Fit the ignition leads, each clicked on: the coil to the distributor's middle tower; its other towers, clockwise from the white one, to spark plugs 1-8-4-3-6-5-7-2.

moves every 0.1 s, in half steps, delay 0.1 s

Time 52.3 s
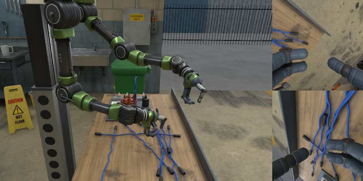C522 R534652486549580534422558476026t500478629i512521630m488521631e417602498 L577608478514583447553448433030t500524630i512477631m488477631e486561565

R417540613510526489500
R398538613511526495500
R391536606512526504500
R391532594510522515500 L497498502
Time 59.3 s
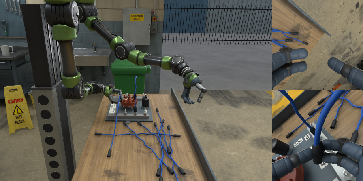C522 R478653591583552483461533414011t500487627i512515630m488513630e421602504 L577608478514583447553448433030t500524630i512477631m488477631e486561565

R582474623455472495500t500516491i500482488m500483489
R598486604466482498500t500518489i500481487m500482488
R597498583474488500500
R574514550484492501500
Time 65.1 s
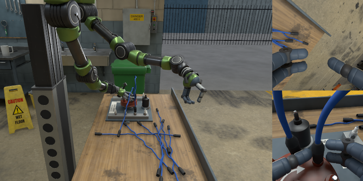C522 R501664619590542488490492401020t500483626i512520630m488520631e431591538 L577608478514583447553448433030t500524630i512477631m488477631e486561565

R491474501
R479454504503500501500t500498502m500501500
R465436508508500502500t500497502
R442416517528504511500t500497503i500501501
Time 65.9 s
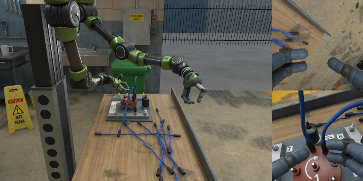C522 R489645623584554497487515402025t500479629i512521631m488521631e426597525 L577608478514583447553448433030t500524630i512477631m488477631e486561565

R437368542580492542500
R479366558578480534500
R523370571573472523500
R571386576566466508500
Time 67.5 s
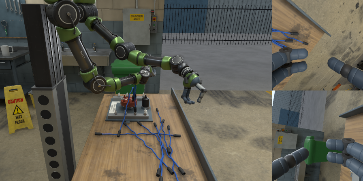C522 R537605620541529587520590461026t500478629i512521631m488521631e447596515 L577608478514583447553448433030t500524630i512477631m488477631e486561565

R519580356490510530500
R503584357487514536500
R494584358488518541500
R490586360488522541500
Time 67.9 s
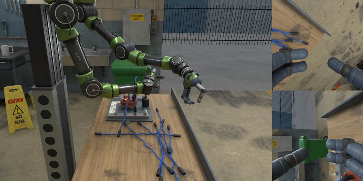C522 R541619595538540583503590456026t500478629i512521631m488521631e442599506 L577608478514583447553448433030t500524630i512477631m488477631e486561565

R490586360488524541500
R495584359489526540500
R499584359488524538500
R505586358488524538500
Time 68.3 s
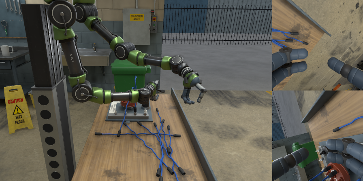C522 R540634570537555575475584451026t500478629i512521631m488521631e433601499 L577608478514583447553448433030t500524630i512477631m488477631e486561565

R508586358487522536500
R512584358486518535500
R512582358485516533500
R514578357487512532500
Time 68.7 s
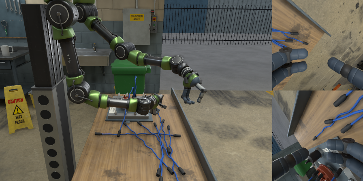C522 R542650545533567566452572451026t500478629i512521631m488521631e431601496 L577608478514583447553448433030t500524630i512477631m488477631e486561565

R511574356487510532500
R510564364490506530500
R505550379491504527500
R501536403492502521500
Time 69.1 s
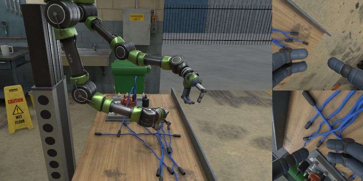C522 R544663520523577560436558450026t500478629i512521631m488521631e440600492 L577608478514583447553448433030t500524630i512477631m488477631e486561565

R498522428493502516500
R496512460
hold
hold
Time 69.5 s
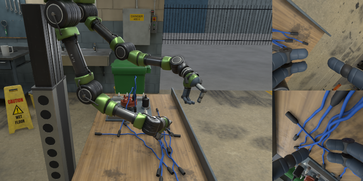C522 R544668505516580557430550449026t500478629i512521631m488521631e447598488 L577608478514583447553448433030t500524630i512477631m488477631e486561565

R498498501
hold
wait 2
R498498504
R499496506
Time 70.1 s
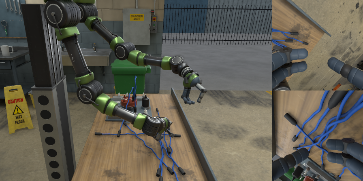C522 R544669504515581557430549449026t500478629i512521631m488521631e447598488 L577608478514583447553448433030t500524630i512477631m488477631e486561565

hold
hold
hold
B499500500
B491501500
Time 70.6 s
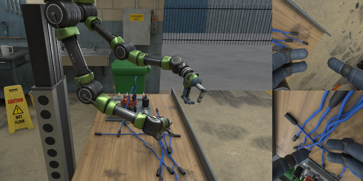C522 R544668505515581557430549449026t500478629i512521631m488521631e447598488 L577608478514583447553448433030t500524630i512477631m488477631e486561565

B477502500
B461503500
B449503500
R485490502 B443504500
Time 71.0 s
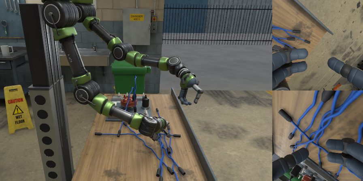C522 R537670505515581557429549449026t500478629i512521631m488521631e438598489 L571609478514584447553449433030t500524630i512477631m488477631e477562566

B444504500
B451503500
B464502500
B480501500
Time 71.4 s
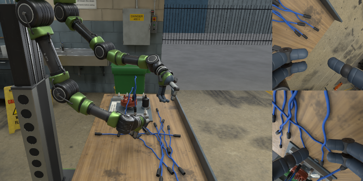C522 R511667507516581557430550449026t500478629i512521631m488521631e415598490 L543607480515583447552448433030t500524630i512477631m488477631e454561567

hold
hold
hold
hold
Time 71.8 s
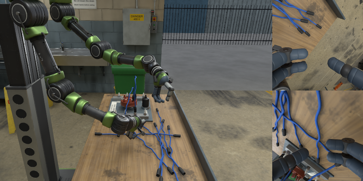C522 R508669507515581557430549449026t500478629i512521631m488521631e411598490 L540608480514583447553448433030t500524630i512477631m488477631e450560567

hold
hold
hold
hold
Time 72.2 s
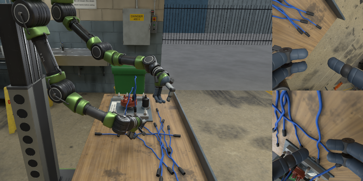C522 R508668507515581557430549449026t500478629i512521631m488521631e410598490 L540608480514583447553448433030t500524630i512477631m488477631e449561567

hold
hold
hold
hold
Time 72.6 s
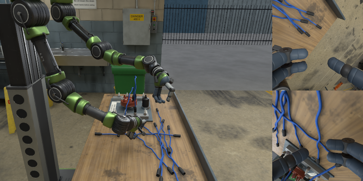C522 R508669507515581557429549449026t500478629i512521631m488521631e410598490 L541608480514583447553448433030t500524630i512477631m488477631e450561567

L491502508495498496500
L486508516490498492500
L479520527485494488500
L471526537480492484500
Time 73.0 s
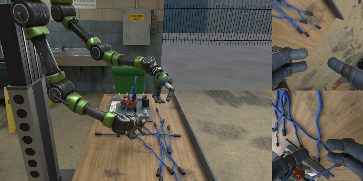C522 R508668507515581557430549449026t500478629i512521631m488521631e410598490 L540609480516582445552446434030t500524630i512477631m488477631e448564568

L453530553476488477500
L435528566474482474500
L415526579473476472500
L404522584476470473500
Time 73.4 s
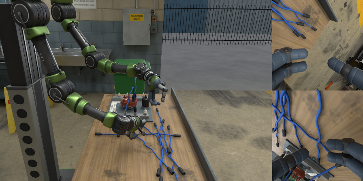C522 R508669507515581557430549449026t500478629i512521631m488521631e410598490 L534614488529572437549432445030t500524630i512477631m488477631e434581578

L405524578485468479500
L413526569492466484500
L423528558495466489500
L419540560503462493500
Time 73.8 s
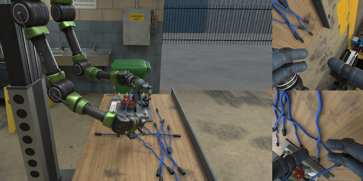C522 R508668507515581557430549449026t500478629i512521631m488521631e410598490 L519618501550560437547421462030t500524630i512477631m488477631e411596590

L408558572512452500500
L406572568520452509500
L415582553526458519500
L431592536532466532500
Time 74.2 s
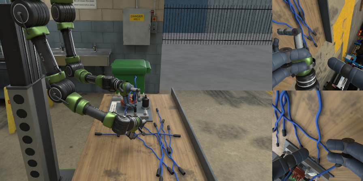C522 R508669507515581557430549449026t500478629i512521631m488521631e411598490 L505627512565562455555422471030t500524630i512477631m488477631e394601599

L438604529541470547500
L438608529548470557500
L435596536553472566500
L429584542552474569500
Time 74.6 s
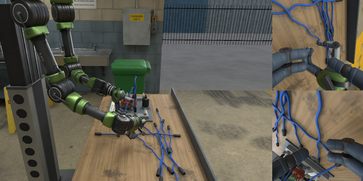C522 R508668507515581557430549449026t500478629i512521631m488521631e411598490 L493644519554583483577444469030t500524630i512477631m488477631e393601598

L422570542550478572500
L426570537543484565500
L448582526529490543500
L473590517514496522500
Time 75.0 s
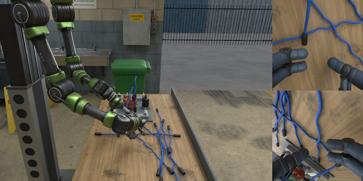C522 R508668507515581557430549449026t500478629i512521631m488521631e411598490 L480659526516597515595489471030t500524630i512477631m488477631e399599589

L490582511504498507500
L498558508
L499530506
hold
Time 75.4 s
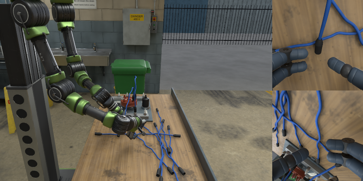C522 R508669507515581557430549449026t500478629i512521631m488521631e411598490 L477673528506597522596500472030t500524630i512477631m488477631e402597586

hold
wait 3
L498500501
L500500500
hold
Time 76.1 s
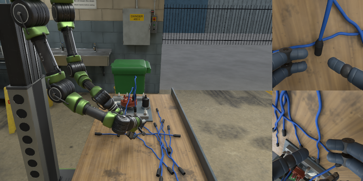C522 R508669507515581557430549449026t500478629i512521631m488521631e411598490 L477675529507597522596500472030t500524630i512477631m488477631e403597585

hold
hold
L501512506
L505526511503500501500
L507538515
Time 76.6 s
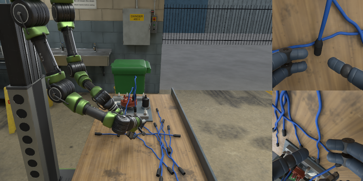C522 R508668507515581557430549449026t500478629i512521631m488521631e411598490 L477675528507597522596500472030t500524630i512477631m488477631e403597585

L507540515504500500500
L506538513
L502534511
L501528509
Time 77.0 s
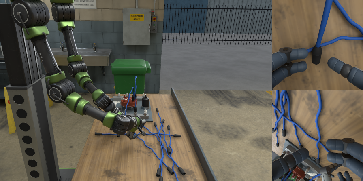C522 R508669507515581557430549449026t500478629i512521631m488521631e411598490 L479682531506597524596500473030t500524630i512477631m488477631e405596583

L500524507
L500516507
hold
hold
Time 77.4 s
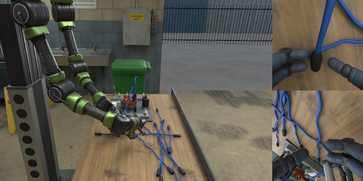C522 R508668507515581557430549449026t500478629i512521631m488521631e410598490 L479687532507597524596500472030t500524630i512477631m488477631e407595582

hold
Lt500496500i500505500m500505500
Lt500495500
Lt500495500i500505500m500505500
Lt500495500i500505500m500506500
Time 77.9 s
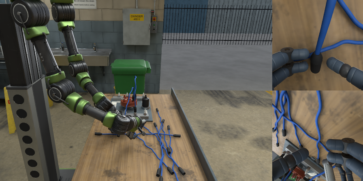C522 R508669507515581557430549449026t500478629i512521631m488521631e411598490 L479687532507597524596500472024t500521630i512480631m488480631e407595582

Lt500495500i500505500m500505500
Lt500495500i500505500m500505500
Lt500495500i500505500m500506500
Lt500496497i500503498m500503498
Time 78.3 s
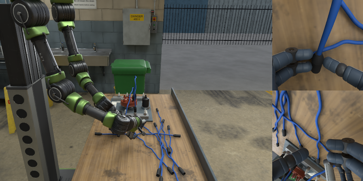C522 R508669507515581557430549449026t500478629i512521631m488521631e411598490 L479687532507597524596500472014t500516630i512485631m488485631e407595582

Lt500487491i500510494m500510494
Lt500480483i500516489m500516489
Lt500479483i500518489m500518488
Lt500480486i500519489m500519488
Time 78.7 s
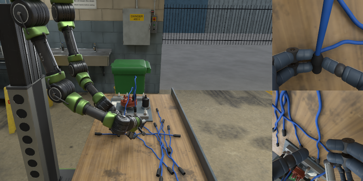C522 R508669507515581557430549449026t500478629i512521631m488521631e411598490 L479687532507597524596500472010t500513627i512486631m488486631e407595582

Lt500482489i500520488
Lt500483490i500520487
L497496502m500519487
L498484501
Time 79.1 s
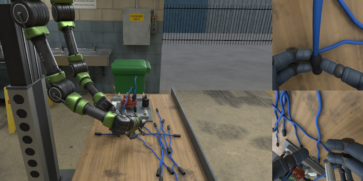C522 R508668507515581557430549449026t500478629i512521631m488521631e411598490 L479687532507597524596500472009t500511625i512485631m488486631e407595582

L499466503
L501438506500500496500
L504422518503504489500
L509434549508516471500t500484491i500521486m500520487
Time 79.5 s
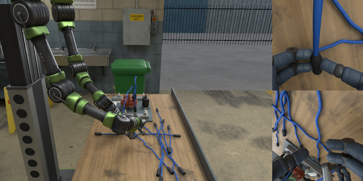C522 R508669507515581557430549449026t500478629i512521631m488521631e411598490 L479682532507597524596500472009t500511625i512485631m488486631e405596584

L514458579514530451500
L509474598518540439500
L504474601518548434500
L501464603520552438500
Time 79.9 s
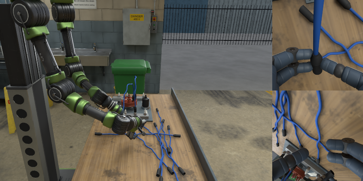C522 R508669507515581557430549449026t500478629i512521631m488521631e411598490 L482673543532591527589480459009t500512626i512486631m488486631e393601597

L499454604521552442500
L496448604520546452500
L495446602517540463500
L492446600517536478500t500484492i500521485m500520486
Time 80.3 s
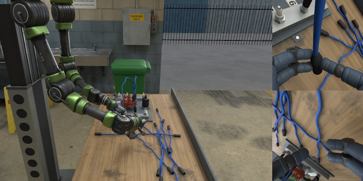C522 R508668507515581557430549449026t500478629i512521631m488521631e411598490 L484665560568570522563460433009t500512626i512486631m488486631e376601615

L489442599520534490500
L486444587521528499500
L486450572518520506500
L487460558515514509500
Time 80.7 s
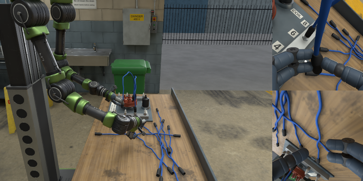C522 R508668507515581557430549449026t500478629i512521631m488521631e411598490 L483655577578562513544463418009t500513627i512486631m488487631e359598621

L486466553515510512500
L487466555515510512500
L487452574520512516500
L488440597524512523500
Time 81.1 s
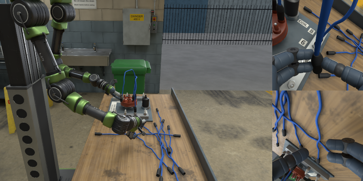C522 R508668507515581557430549449026t500478629i512521631m488521631e411598490 L480649586575565513539473412009t500513628i512486631m488487631e351596617

L492432619530514529500
L500432628531516530500
L512432636531520530500
L525438645527524528500
